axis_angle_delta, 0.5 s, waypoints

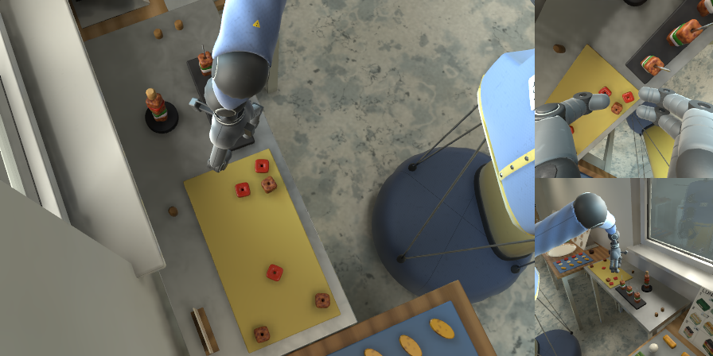R 721 -108 142, 0 -1 -100, -60 -80 1, 41, tips 0 -33 159, 15 31 160, -15 31 160. Base. Camera 717 325 1342, -4 -28 -96, -99 15 0

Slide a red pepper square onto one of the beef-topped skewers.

position: -0.1 5.3 -5.7; rotation: 0.00 0.00 1.00 32.9; gripper: 4.1; thumb: 0.0 0.0 0.0; index: 0.0 0.0 0.0; middle: 0.0 0.0 0.0
base: 0.0 0.0 0.0
